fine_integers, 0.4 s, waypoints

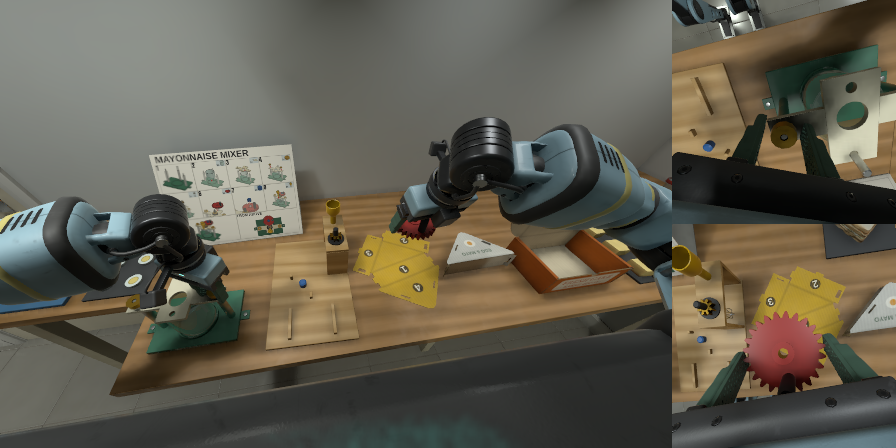R 421 -228 249, 37 3 -93, 12 -99 1, 89. L 381 219 136, 0 1 -100, 43 90 1, 41. Base. Head -8 44. Camera 100 -11 581, 71 -10 -69, -14 -99 0
42083,-22838,24903,-30702,-1816,-5969,8882,38052,21946,13578,-6940,-30579,-150,4143,0,0,0,-1408,7684

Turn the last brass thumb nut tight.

42075,-22835,24943,-30701,-1815,-5970,7783,37959,21924,13578,7071,-30593,-218,4142,5,-1,-1,-1397,7670
